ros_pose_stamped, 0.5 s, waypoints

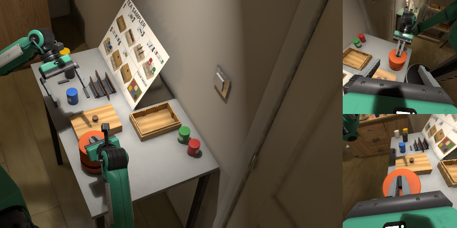R 499 39 142, 20 82 -54, 97 -24 0, 11. L 509 184 272, -8 -82 -57, -100 10 0, 110. Camera 2 -720 1418, 48 41 -78, 72 -69 9
right_pose: {position: {x: 0.4995, y: 0.0393, z: 0.1423}, orientation: {x: -0.692, y: -0.541, z: -0.375, w: 0.296}}
right_gripper: {position: 0.0112}
left_pose: {position: {x: 0.5093, y: 0.1841, z: 0.2718}, orientation: {x: 0.595, y: -0.657, z: 0.313, w: 0.343}}
left_gripper: {position: 0.1100}

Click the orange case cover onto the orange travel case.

right_pose: {position: {x: 0.4989, y: 0.0389, z: 0.1182}, orientation: {x: -0.693, y: -0.540, z: -0.375, w: 0.295}}
right_gripper: {position: 0.0000}
left_pose: {position: {x: 0.5091, y: 0.1845, z: 0.2718}, orientation: {x: 0.591, y: -0.659, z: 0.316, w: 0.341}}
